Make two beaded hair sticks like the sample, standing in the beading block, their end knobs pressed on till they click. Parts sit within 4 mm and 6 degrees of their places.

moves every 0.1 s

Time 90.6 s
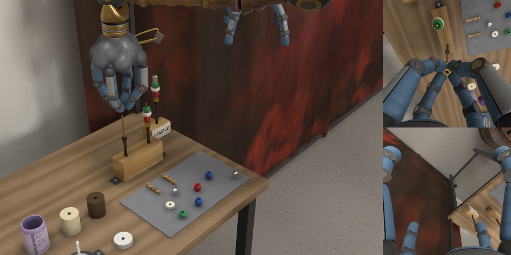C532 R546641602500600500427500432195t500390679i609500679m500609679r391500679e624589534 L457656522500600500598500479012t500515679i515500679m499484679r484500679e556571489

L500514498
L500512498
L501516498
L501523499
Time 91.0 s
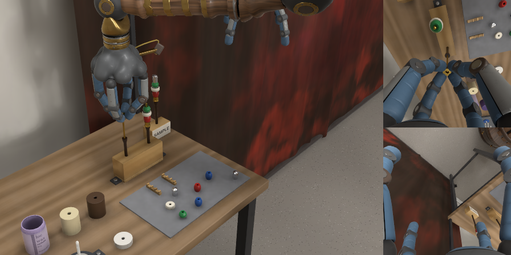C532 R546640602500600500427500432195t500390679i609500679m500609679r391500679e624589534 L457662522500600500598500479012t500515679i515500679m499484679r484500679e554572488

L501528498
L501529498
L501523497e491501498
L502515498e494499500
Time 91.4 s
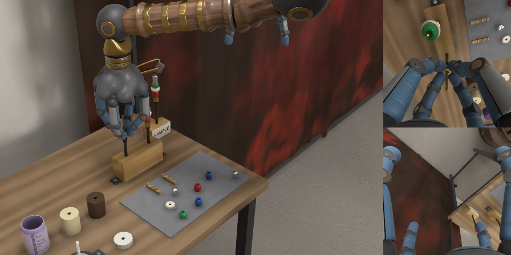C532 R546641602500600500427500432195t500390679i609500679m500609679r391500679e624589534 L458675521500600500598500479012t500515679i515500679m499484679r484500679e551574485

L502507499
L501501498
Li494501497m501507496r506498497
hold
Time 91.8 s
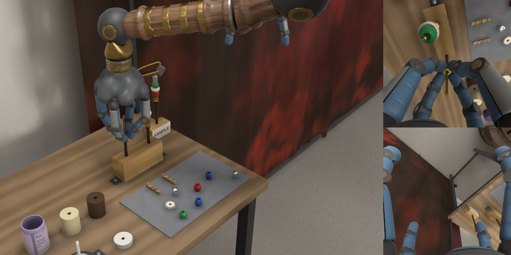C532 R546640602500600500427500432195t500390679i609500679m500609679r391500679e624589534 L458676521500600500598500479011t500515679i515500679m499484679r484500679e551574485

hold
hold
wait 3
L500498499t500498499i497500498m501503498r503499498
Lt500501500i499500500m500501500r501500500
